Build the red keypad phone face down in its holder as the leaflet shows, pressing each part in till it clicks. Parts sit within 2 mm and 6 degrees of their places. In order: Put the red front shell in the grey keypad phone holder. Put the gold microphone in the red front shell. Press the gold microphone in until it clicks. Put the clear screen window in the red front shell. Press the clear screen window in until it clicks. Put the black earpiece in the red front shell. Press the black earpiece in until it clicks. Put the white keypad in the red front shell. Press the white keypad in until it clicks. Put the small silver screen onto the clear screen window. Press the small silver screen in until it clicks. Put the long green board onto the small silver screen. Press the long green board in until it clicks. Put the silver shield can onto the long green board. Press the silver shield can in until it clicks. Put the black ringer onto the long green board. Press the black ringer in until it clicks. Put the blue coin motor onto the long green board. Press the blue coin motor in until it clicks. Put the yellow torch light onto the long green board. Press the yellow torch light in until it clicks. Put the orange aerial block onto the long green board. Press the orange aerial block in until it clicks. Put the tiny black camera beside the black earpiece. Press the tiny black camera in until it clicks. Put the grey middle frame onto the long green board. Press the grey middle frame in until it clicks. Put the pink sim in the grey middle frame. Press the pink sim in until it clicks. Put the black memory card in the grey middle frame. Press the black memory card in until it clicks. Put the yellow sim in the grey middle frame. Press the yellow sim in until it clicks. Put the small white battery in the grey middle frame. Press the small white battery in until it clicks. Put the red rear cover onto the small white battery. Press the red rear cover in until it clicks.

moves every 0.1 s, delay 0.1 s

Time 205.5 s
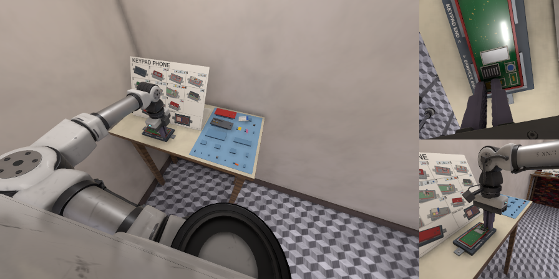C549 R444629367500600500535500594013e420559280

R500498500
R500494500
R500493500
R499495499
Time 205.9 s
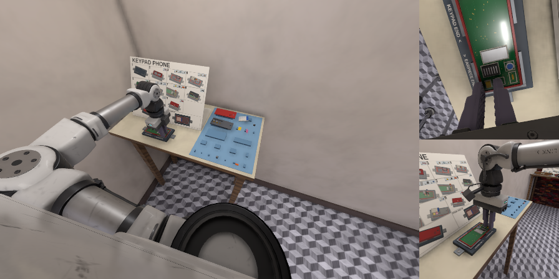C549 R444627367500600500535500594013e421559280

R499499498
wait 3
R500500500500500500487
hold
hold
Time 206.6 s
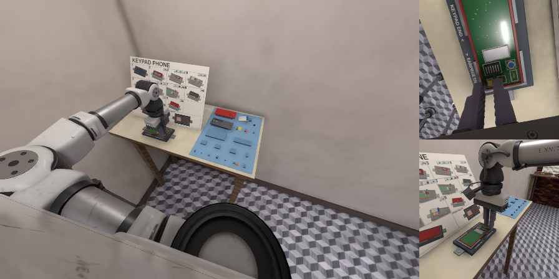C549 R444627366500600500535500594013e420558279

hold
hold
hold
R500501500
R500503500
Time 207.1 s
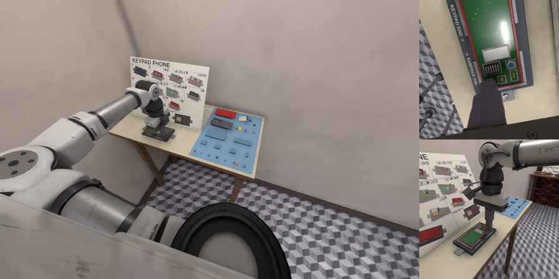C549 R444627366500600500535500594000e420558279

R500506500
R500507500
R500507500
R500508500e499508501
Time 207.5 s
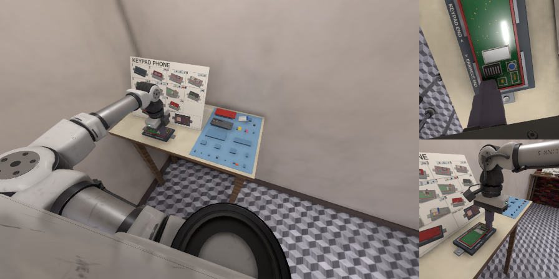C549 R444628366500600500535500594000e420559280

R500508500
hold
hold
R500503500
R500498500
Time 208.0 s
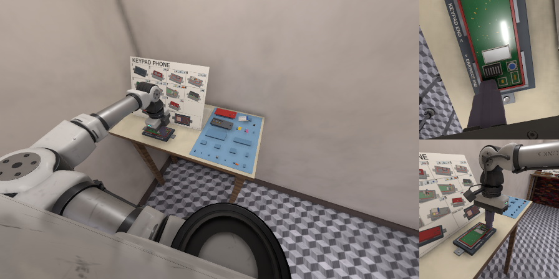C549 R444628366499600500535500594000e420560280

R500493500
R501488500
R505483498
R513482495
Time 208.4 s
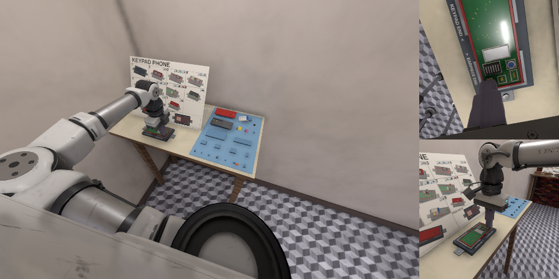C549 R444626366500600500535500594000e420558279

R526487488
R538493482500499500515
R546497479
R549499478
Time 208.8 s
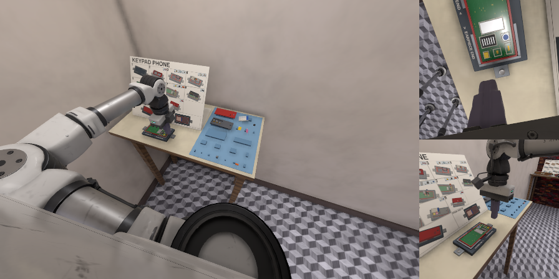C549 R453620362499600500534500594000e421554278

R551500477
R551500477
R551501477499500499500
R550501477e506497514
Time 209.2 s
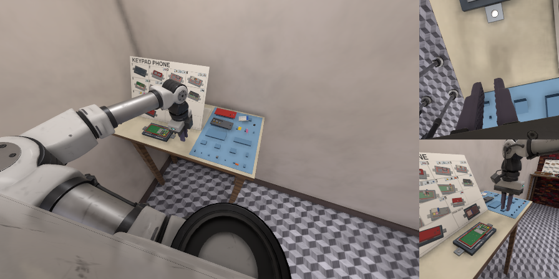C549 R473620353499600500534500594015e422550279

R550500477500500499500
R550500477
R550500477
R550500477
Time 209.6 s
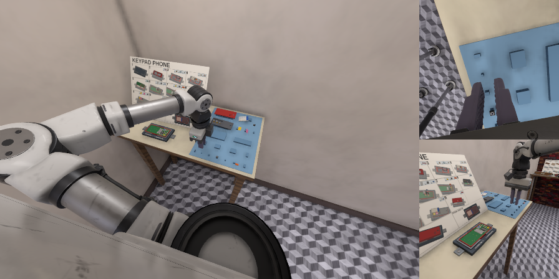C549 R493620343499600500534500594015e426548285

R550500477
R550500477499499499500e521497532
R548501479e519513536
R543503481e520515535
